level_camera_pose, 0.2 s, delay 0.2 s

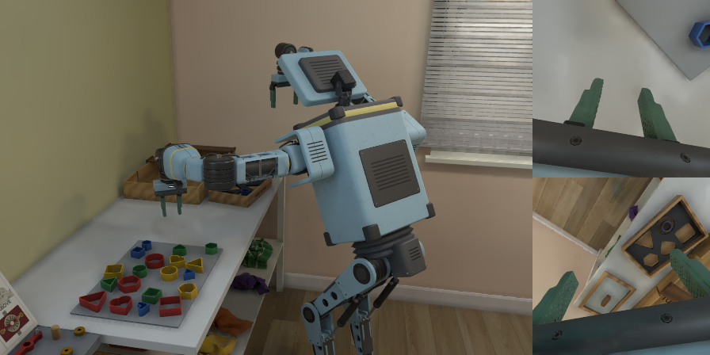R 79 429 2063, 0 100 0, -80 0 -60, 110. L -336 741 1652, 1 100 0, -95 1 -31, 43. Base. Camera 841, 0 35 94, 100 -1 0
R520607766500600500420500440110 L416685663501600500405501469043 B500500500

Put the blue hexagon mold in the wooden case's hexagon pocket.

L402688643501600500404500473043
